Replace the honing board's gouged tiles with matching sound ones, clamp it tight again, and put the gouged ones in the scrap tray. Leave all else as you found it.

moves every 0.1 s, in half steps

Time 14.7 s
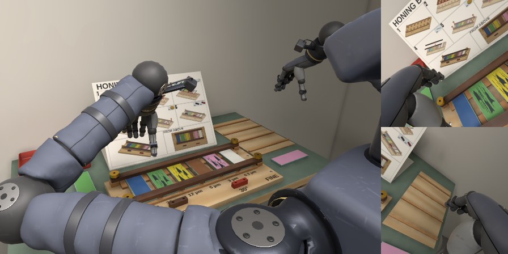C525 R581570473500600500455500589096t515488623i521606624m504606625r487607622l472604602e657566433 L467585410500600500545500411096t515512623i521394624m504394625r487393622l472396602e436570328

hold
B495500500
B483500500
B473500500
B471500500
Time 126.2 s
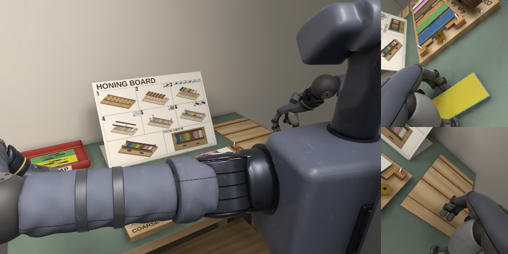C525 R580606468500600500450500586050t514514624i523579625m506579625r490540566l479539560e672554431 L407626394500600500415500447047t515485624i524423626m506422625r490460566l479461559e431566323

L500498500t501479496i499511498m499510497
L500482500m500509498r500500497
L503462500t501479496i499511498m500510498r500500497l501499498
L514438504l501499498
L530422511r500500497l501499498
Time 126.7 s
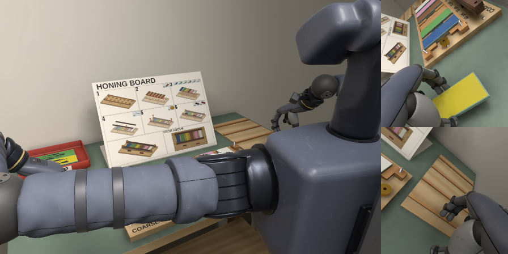C525 R580606468500600500450500586050t514514624i523579625m506579625r490540566l479539560e672554431 L408619394500600500415501447045t515483624i524424625m506423625r490460561l479460555e431565322

L563432525r500500497l500500498
L593454539
L611476548500502500500t502479496r500499497l500500498
L616492548500502500500
L618500547
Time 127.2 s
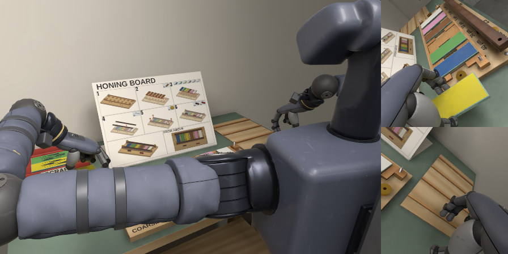C525 R580606468500600500450500586050t514514624i523579625m506579625r490540566l479539560e672554431 L432608404499600500414500448045t515483624i524424625m506423625r491459557l479459552e432564320

L619500549r499499499l500499499
L618500550502502499500
L618500550
L618500550r500498499l500499499
L618498550
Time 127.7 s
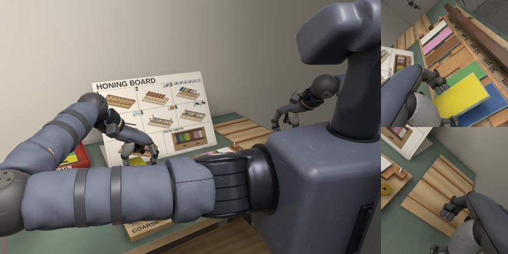C525 R580606468500600500450500586050t514514624i523579625m506579625r490540566l479539560e672554431 L461608416499600500414499449045t515483624i524424625m506423625r490459556l478458552e429569331

L616498548502502499500
L611502545e492540596
L584518534e501534575
L554532520e502526543
L525538508e502514514
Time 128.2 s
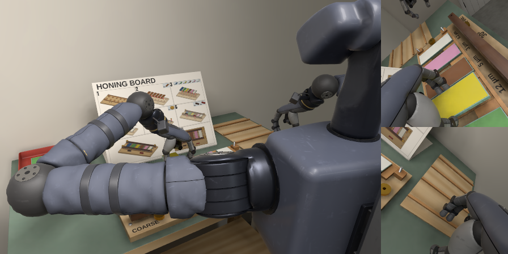C525 R580606468500600500450500586050t514514624i523579625m506579625r490540566l479539560e672553431 L489612427500600500413500450045t515483624i524424625m506423625r490457556l478458551e427580351

L507530502e500500500
L500516500e502502499
Le500502497
hold
hold
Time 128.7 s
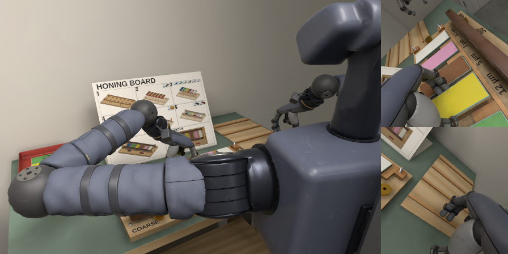C525 R580606468500600500450500586050t514514624i523579625m506579625r490540566l479539560e672554431 L490617428500600500413500450045t515483624i524424625m506423625r490457556l478458551e427581351

L499508498
L499518498503500500500
L500520500
L500516500
hold
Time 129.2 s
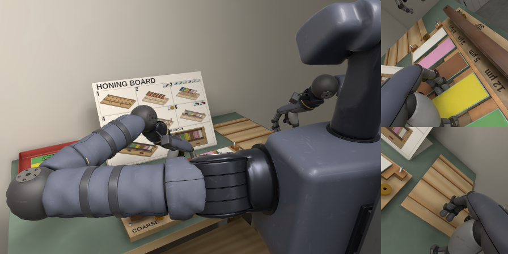C525 R580606468500600500450500586050t514514624i523579625m506579625r490540566l479539560e672554431 L490620428500600502413501450045t515483624i524424625m506424625r490457556l478458551e427581350

hold
L500498500 B500500500
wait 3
L500500500t502482497i500509499m499509498
Lt501492499i500504500m500504499
Lt500501500i500499500m500499500
Lt500502500i499498500m500498500
Lt500502500m500498500
Li500499500
hold
L500490500
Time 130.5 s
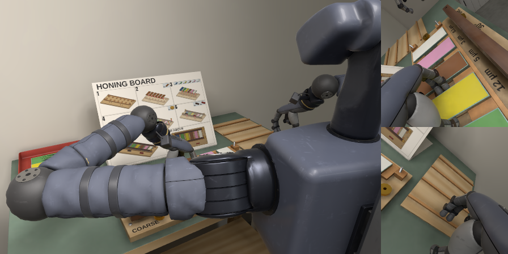C525 R580606468500600500450500586050t514514624i523579625m506579625r490540566l479539560e672554431 L490620428500600502413501450049t515486624i523421625m506422625r490457556l478458551e427581350

L500474500500498500500m500498500
L493450498500494500500m500499500
L483434496500486500500r500501502l500500503
L458442491500466500500r500502506l500501504
L433464486500448500500r500502505l501503506
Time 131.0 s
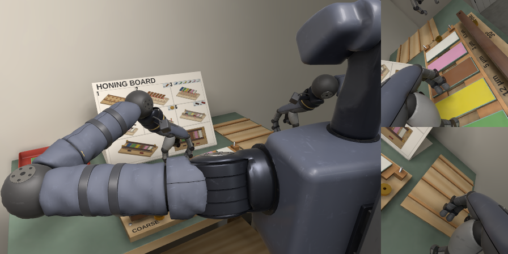C525 R580606468500600500450500586050t514514624i523579625m506579625r490540566l479539560e672554431 L485608427500600502421501439050t515486624i524421625m506420625r490458558l478458553e427577346

L419484482500438500500r500503504l500502503
L418496480499436498500r500502503
L418500480499436498500r500501503l500500502
L419500482500436500500
L418498483500436500500r500499503l501501503
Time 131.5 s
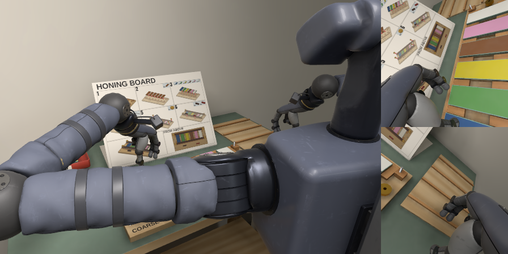C525 R580606468500600500450500586050t514514624i523579625m506579625r490540566l479539560e672554431 L463606422500600501469501405050t515486624i524421625m506420625r490461564l478460558e431565323

L418500483497436500500r500499502l501500501e518478456
L423500483497440500500t500499500l501500501e514486467
L433500486500446500500l500500501
L450500490500460500500
L468500493498474501500
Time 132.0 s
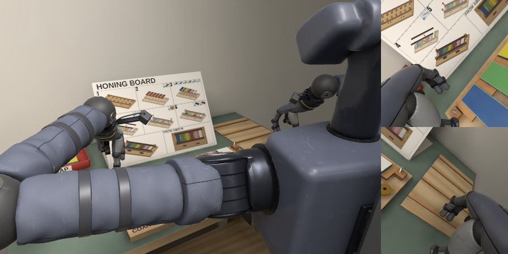C525 R580606468500600500450500586050t514514624i523579625m506579625r490540566l479539560e672554431 L444606418501600501520500402050t515486624i524421625m506420625r490460566l479461560e435560314

L483500496498486501500
hold
hold
hold
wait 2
B493500507
